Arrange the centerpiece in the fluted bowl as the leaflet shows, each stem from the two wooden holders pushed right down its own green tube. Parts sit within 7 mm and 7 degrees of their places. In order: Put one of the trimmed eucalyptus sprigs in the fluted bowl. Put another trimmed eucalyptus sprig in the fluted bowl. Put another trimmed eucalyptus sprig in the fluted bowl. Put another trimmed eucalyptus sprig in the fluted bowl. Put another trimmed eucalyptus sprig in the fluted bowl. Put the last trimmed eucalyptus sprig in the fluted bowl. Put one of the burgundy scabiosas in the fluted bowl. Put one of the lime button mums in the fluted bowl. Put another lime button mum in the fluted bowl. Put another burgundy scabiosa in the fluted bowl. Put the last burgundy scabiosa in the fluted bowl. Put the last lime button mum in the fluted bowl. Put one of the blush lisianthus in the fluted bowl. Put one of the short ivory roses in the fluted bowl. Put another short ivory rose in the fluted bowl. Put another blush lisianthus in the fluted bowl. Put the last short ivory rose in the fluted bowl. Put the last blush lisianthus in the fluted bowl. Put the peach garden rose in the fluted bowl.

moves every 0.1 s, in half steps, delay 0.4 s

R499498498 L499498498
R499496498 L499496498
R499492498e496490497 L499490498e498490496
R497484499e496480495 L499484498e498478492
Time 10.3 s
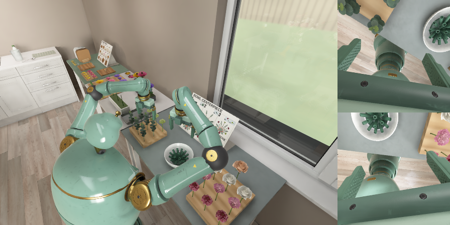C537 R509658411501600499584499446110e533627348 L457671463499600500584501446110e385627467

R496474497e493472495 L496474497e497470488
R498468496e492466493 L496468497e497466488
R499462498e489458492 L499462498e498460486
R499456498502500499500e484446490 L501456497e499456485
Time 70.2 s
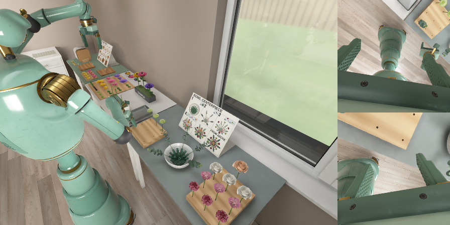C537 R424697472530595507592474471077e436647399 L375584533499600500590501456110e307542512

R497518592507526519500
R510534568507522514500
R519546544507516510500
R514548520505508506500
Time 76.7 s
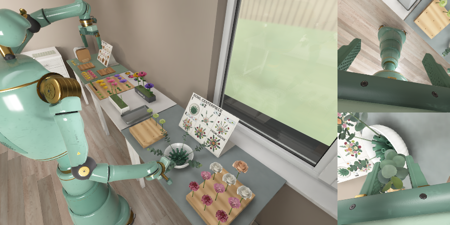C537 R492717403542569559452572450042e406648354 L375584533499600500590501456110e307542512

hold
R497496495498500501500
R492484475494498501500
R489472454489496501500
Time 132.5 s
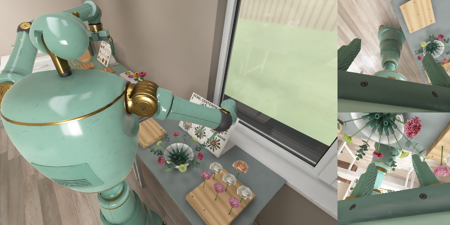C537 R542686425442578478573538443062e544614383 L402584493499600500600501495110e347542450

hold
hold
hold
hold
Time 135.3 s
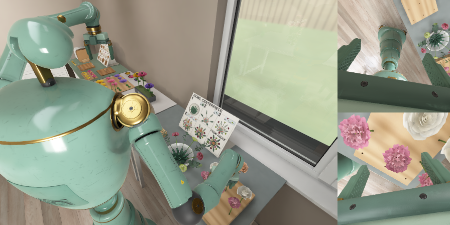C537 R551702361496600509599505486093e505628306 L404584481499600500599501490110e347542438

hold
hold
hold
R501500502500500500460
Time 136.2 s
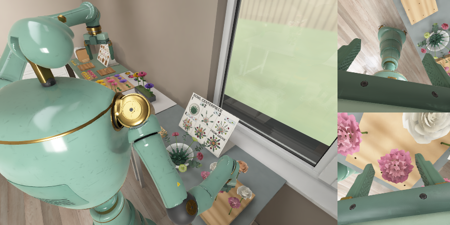C537 R551709361499600510599502486058e501633308 L404584481499600500599501490110e347542438

R500492500
R500466500
R500438500502500499500
R500416504502498499500
R500404509505494497500e499478480
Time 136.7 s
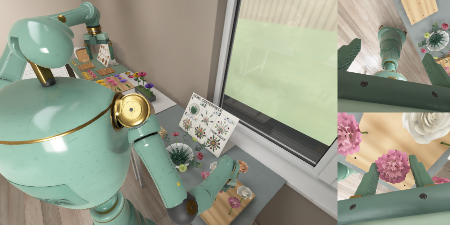C537 R551709361499600509599502486053e501633308 L404584481499600500599501490110e347542438

R500398518513486494500e474510492
R496398529519480489500e473512495
R489406541521476488500e487498491
R479418550521474488500e497494493
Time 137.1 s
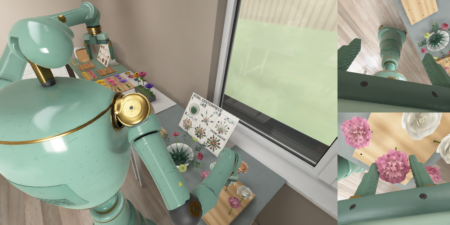C537 R551694362500599511599501487053e503627304 L404584481499600500599501490110e347542438

R467434565522474490500
R453458573523474493500
R440488579524474495500
R431514577522472496500e465552530
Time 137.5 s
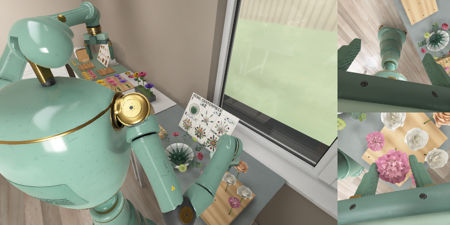C537 R550676368505597522600495500053e499628302 L404584481499600500599501490110e347542438

R426532573520472499500e456558534
R427544566519474502500e457546531
R429554560518476505500e459536526
R431562555513478505500e458536529
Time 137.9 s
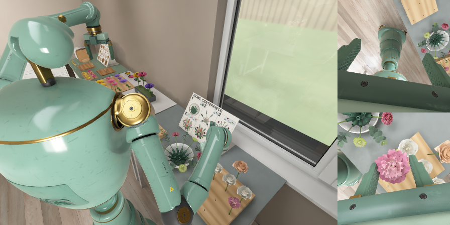C537 R540667383505592538598487517053e497630303 L404584481499600500599501490110e347542438

R434566547509482505500e456538532
R438566543506488504500e452536534
R447560534504494503500e453530531
R461552525e459522526
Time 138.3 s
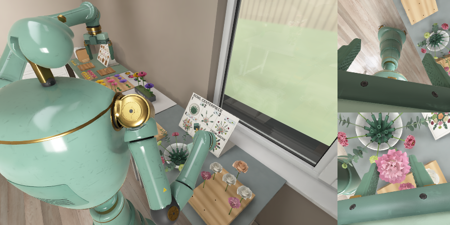C537 R523678399494585552592485536053e489641310 L404584481499600500599501490110e347542438

R476546518e469516524
R488536512
R495520504
R498506501
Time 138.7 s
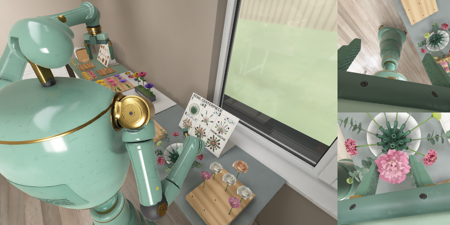C537 R512690407488583554589485543053e479648317 L404584481499600500599501490110e347542438

hold
hold
hold
R499504503
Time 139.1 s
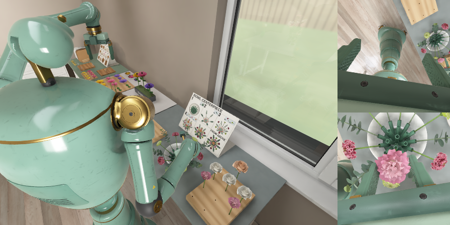C537 R508698410488583554589485543053e474651321 L404584481499600500599501490110e347542438

R498512505
R496528515
R497540521
R498546523
R497540521
R497524512
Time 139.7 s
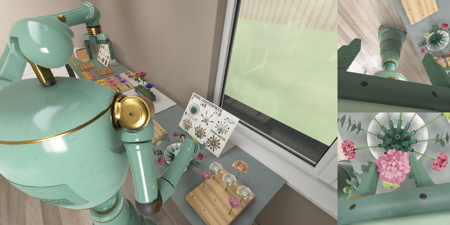C537 R508699410488583554589486543053e474651321 L404584481499600500599501490110e347542438

hold
hold
hold
R500500500500500500530
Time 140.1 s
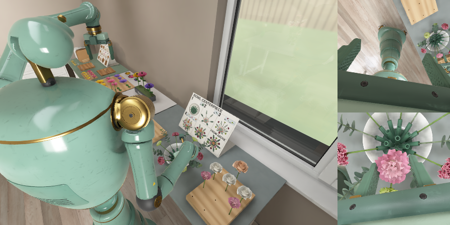C537 R508709415487583554589486543053e473654327 L404584481499600500599501490110e347542438

hold
hold
hold
R501496497e496502502
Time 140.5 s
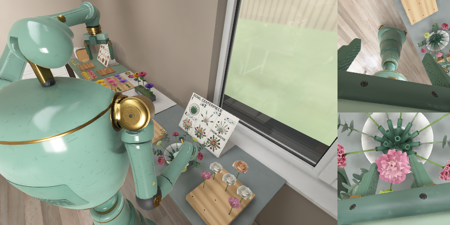C537 R507709416488583555589485543053e473654327 L404584481499600500599501490110e347542438

R506476484498502501500e498496490
R511454468496506502500
R529444455490512502500
R552444451485518505504
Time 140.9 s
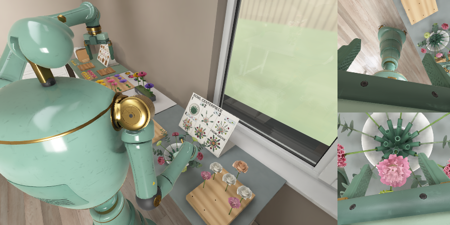C537 R507710416488583555589485543083e473654327 L404584481499600500599501490110e347542438

R574450451482524509500e559482481
R587460454479526508511e568482490
R591472459478528506500e572480497
R592480461478528506504e572480501
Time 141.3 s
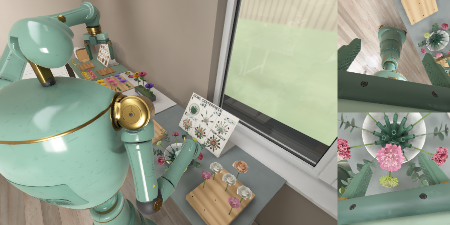C537 R512700408490585551592488537084e474652323 L404584481499600500599501490110e347542438

R593492462478530506500e569480509
R593506467480530505500e560484518
R587524474479528503500e549492528
R573540481481526502500
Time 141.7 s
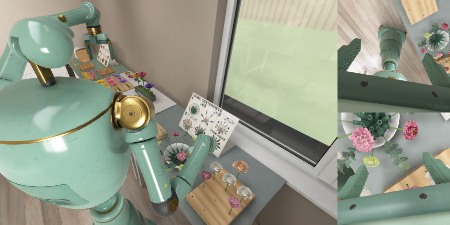C537 R530692399495592539598498519102e488648320 L404584481499600500599501490110e347542438

R547556491485522501500
R523564498487518500500
R506560499
R500550500496504497500
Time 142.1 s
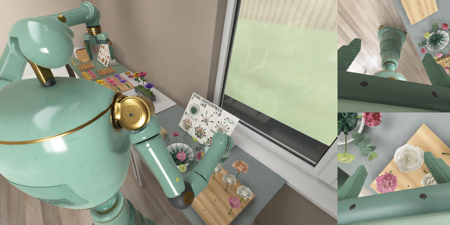C537 R549695392498597526600503497102e501645323 L404584481499600500599501490110e347542438

R497530499
R497510499
hold
hold
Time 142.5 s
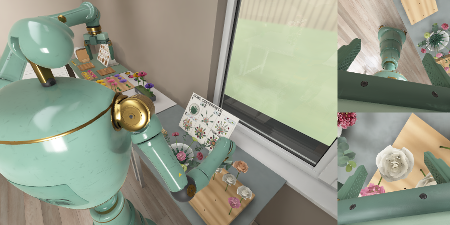C537 R554708391500598518599503487102e504646330 L404584481499600500599501490110e347542438

R500498500500500500460
R500500500500500500460
R500500500500500500460
R500500500500500500460
R500498500500500500490
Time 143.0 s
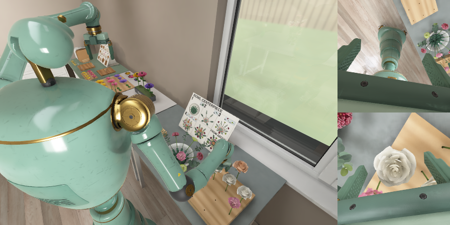C537 R554710391501598518599502486102e503647331 L404584481499600500599501490110e347542438

R499498498500500500490
R499494498500500500490
R500470500
R499440503500498500500e510490489
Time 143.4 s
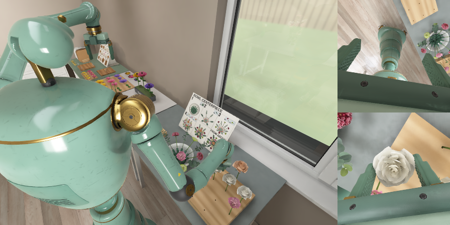C537 R554710391501598518599502486065e503647331 L404584481499600500599501490110e347542438

R495416507496492500500e523480489
R487404515491484500500e543470493
R474408534487476502500
R461420554486472502500
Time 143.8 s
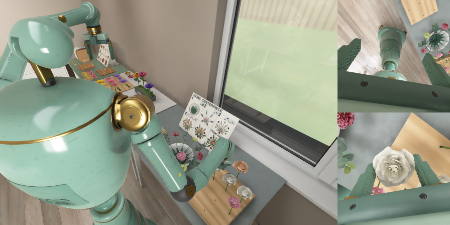C537 R554706392501598518599501486065e503647330 L404584481499600500599501490110e347542438

R449438571483470501500
R440456579483468501500e569464565
R436476584484468503500e557472582
R433488587485470505500e544476597
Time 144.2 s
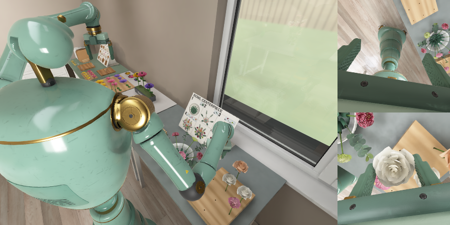C537 R550687397500599512600501499065e511641329 L404584481499600500599501490110e347542438

R434498585483470506500e527486607
R434506585485472505500e505500613
R434516585485472505500e484512614
R434522585486474507500e464520615
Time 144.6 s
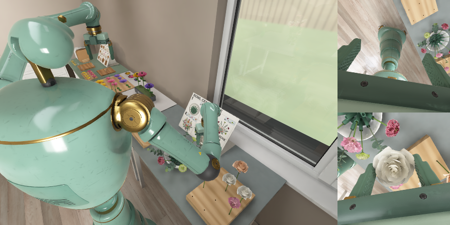C537 R538680414497600498598503521065e525633342 L404584481499600500599501490110e347542438

R436528584486476507500e450522613
R435532582487478506500e437518610
R436536579488480508500e426514604
R439540576490484507500
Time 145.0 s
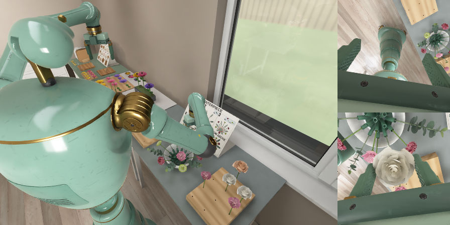C537 R524682432495599485591511540065e527633365 L404584481499600500599501490110e347542438

R447540565495488503500
R455536555498494501500
R472534533
R485532516
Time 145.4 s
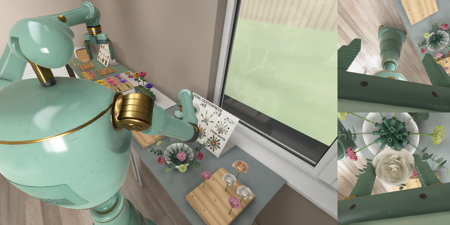C537 R511690449492596473583522551065e515636389 L404584481499600500599501490110e347542438

R495520504
hold
hold
hold
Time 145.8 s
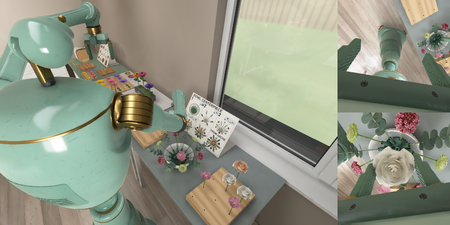C537 R503697458492595470581524554065e502635404 L404584481499600500599501490110e347542438

hold
hold
R499498498
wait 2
R499506494
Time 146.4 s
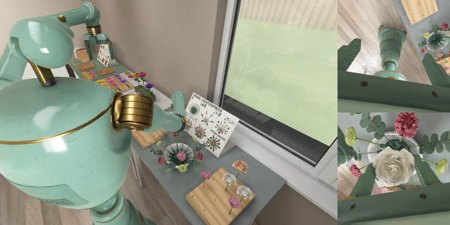C537 R503700459492595471581524554065e501635404 L404584481499600500599501490110e347542438

R501516488
R503530483
R505542478
R503546474
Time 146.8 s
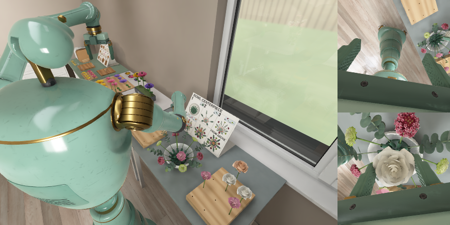C537 R503700459492595471581524554065e501635404 L404584481499600500599501490110e347542438

R502542477
R500524487
hold
hold
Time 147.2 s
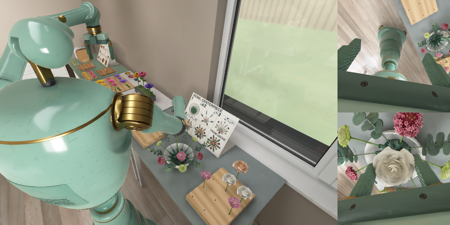C537 R503707455492595470581524554065e501637402 L404584481499600500599501490110e347542438

hold
R501502497500500500527
hold
hold
hold
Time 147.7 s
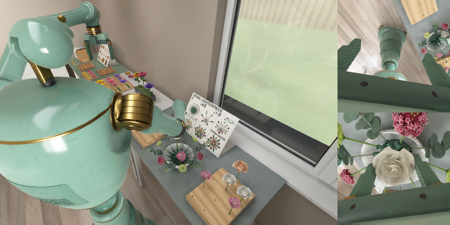C537 R504711453492595471581523554065e501639400 L404584481499600500599501490110e347542438

R499494503
R499476512
R500458518
R509452505
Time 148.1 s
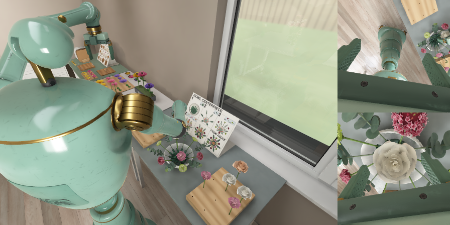C537 R504712452492595471581524554092e501639400 L404584481499600500599501490110e347542438

R520454482
R532458451500498500500
R545462427501498502500
R552468413504494505500
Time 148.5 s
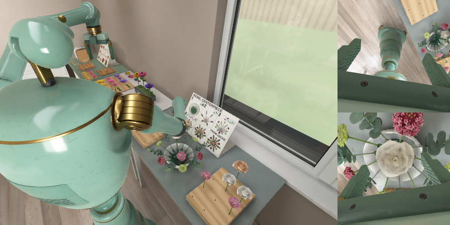C537 R504706455492595471581523554092e501638401 L404584481499600500599501490110e347542438

R554474410505488506500
R554480408508482507500
R554484408509480509500e546486396
R555486407511480508500e534484395
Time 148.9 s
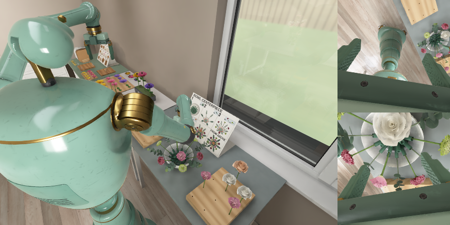C537 R511697444492596472580523556092e510640390 L404584481499600500599501490110e347542438

R558488408511480508504e524482398
R558490408511478510500e515482402
R559490410511476510506e505484404
R559492410512476507500e494490412
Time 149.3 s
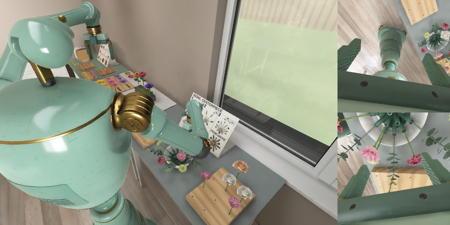C537 R523693425490597478571522567092e522638368 L404584481499600500599501490110e347542438

R558494413512476507503e483494422
R558496413512476507500e477498433
R561498413512476507500e476500445
R563500414511476508500e479500457
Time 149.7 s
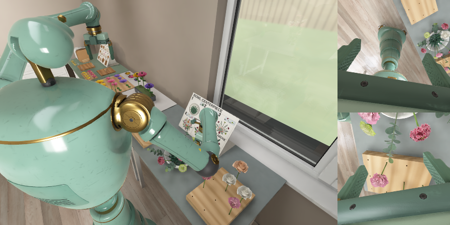C537 R535690406486598486557520580100e526634346 L404584481499600500599501490110e347542438

R564502416511476508500e483500468
R567506417512478506500e488500479
R570508418512478506500e493500490
R570514420509478505500e504500505
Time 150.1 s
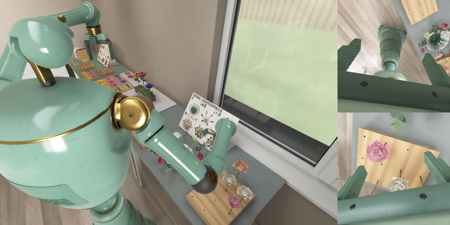C537 R547689389483598492542515589103e521634331 L404584481499600500599501490110e347542438

R573520425509480505500e513498518
R573532434506486504500
R565546447503490501500
R548558466
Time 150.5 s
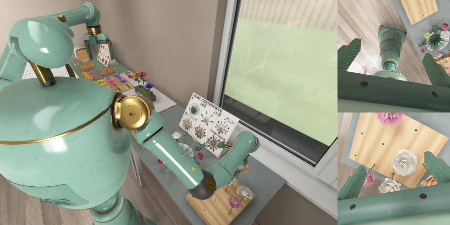C537 R563690369477597498524508597103e518633326 L404584481499600500599501490110e347542438

R529564482499498498500
R514562491
R505552497
R500530500
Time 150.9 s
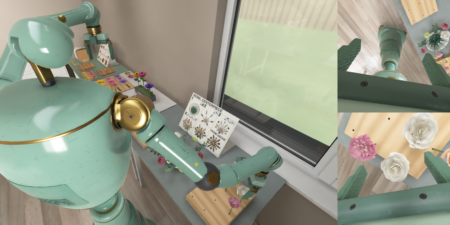C537 R576696357474597500514504599103e523632332 L404584481499600500599501490110e347542438

R500510500
hold
hold
R498500501500500500460
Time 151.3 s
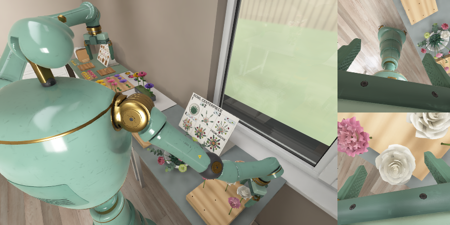C537 R580709354474597499513504599103e528631342 L404584481499600500599501490110e347542438

R498500501500500500460
R500500500500500500460
R500500500500500500460
R500496500500500500490
R500470500500500500490
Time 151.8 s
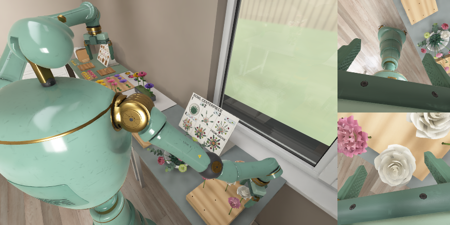C537 R580710354475597499513505599091e528631342 L404584481499600500599501490110e347542438

R499440498500500500490
R496414500
R487400502
R472396507
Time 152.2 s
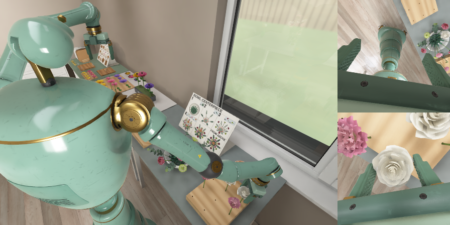C537 R580710354475597499513505599066e528631342 L404584481499600500599501490110e347542438

R456400514
R438412523501500506500
R423424530502496510500
R409438537505490520500
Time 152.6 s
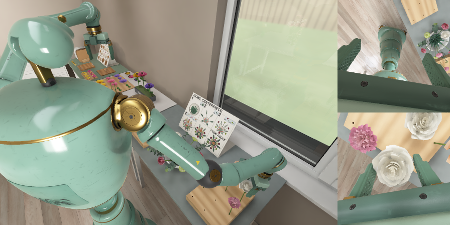C537 R579693355476597499513505599066e525630332 L404584481499600500599501490110e347542438

R401452543506484531500
R397464549507482532500
R396476552507482530500e510482498
R397486554508482525500e504500505
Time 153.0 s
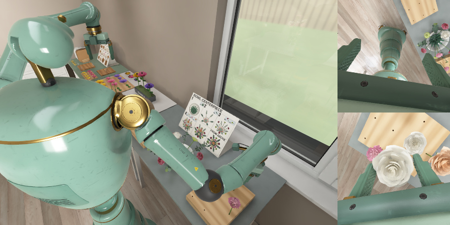C537 R567674360475597499512504599066e522624319 L404584481499600500599501490110e348542438

R400494554509482518500e501512511
R399502557510482513500e495522513
R403510557510484506500e491532518
R409518559510486498500e484544523
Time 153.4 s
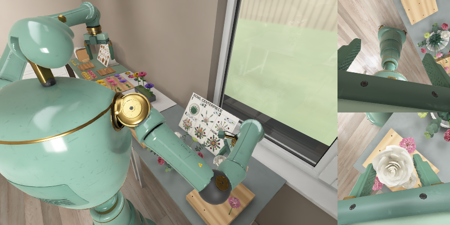C537 R546667370456590499499501600066e524617315 L404584481499600500599501490110e347542438

R410524563511488490500e478552528
R416530565512492483500e471558532
R417536564513494476500e464562535
R424538563513494472500e458562538
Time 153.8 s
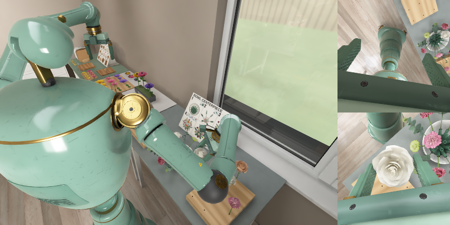C537 R525668382448586498486494599066e523621317 L404584481499600500599501490110e348542438

R430540562515496466500e453562540
R439540558514498464500e446562539
R446540554513500463500e438558538
R452540552513500463500e431554537
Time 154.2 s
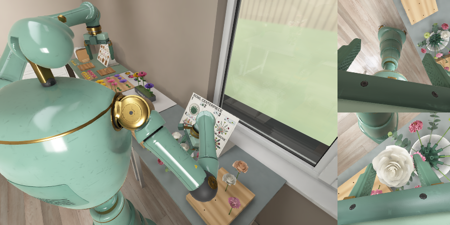C537 R507674395459591501478489597066e518633324 L404584481499600500599501490110e347542438

R457542549513500463500
R462546547511502464500
R470546543510502466500
R484546532509500473500
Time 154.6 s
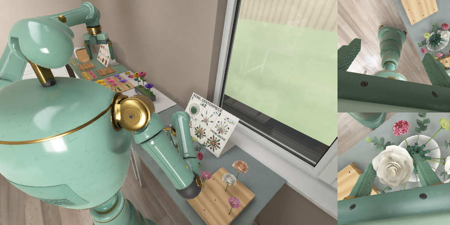C537 R494683408483598508473487595066e507646333 L404584481499600500599501490110e348542438

R496544520507500483500
R502528508505500491500
hold
hold
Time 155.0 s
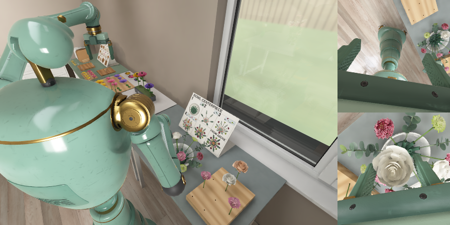C537 R486693417509598516470488595066e495654340 L404584481499600500599501490110e348542438

hold
R505506502
R512516506
R518530509
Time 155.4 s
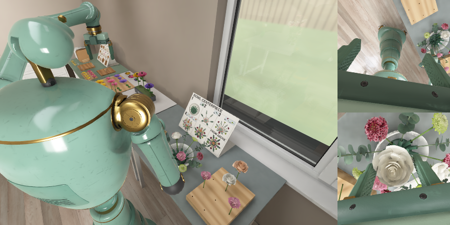C537 R485699420517597519469487594066e495654341 L404584481499600500599501490110e348542438

R519542513
R518544514
R517540512
R510524506
